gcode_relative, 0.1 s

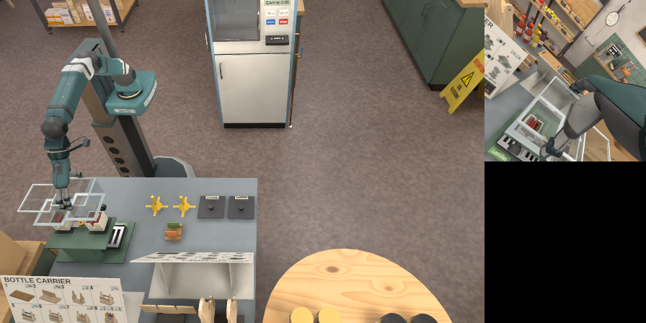R 154 -716 1156, 0 0 -100, 11 -99 0, 96, tips 15 -20 119, 21 112 120, 4 111 123. Base. Camera 870 -1281 2067, -12 63 -76, 99 12 -5

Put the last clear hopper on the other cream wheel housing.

G91 G1 X-0.1 Y0.1 Z-6.1
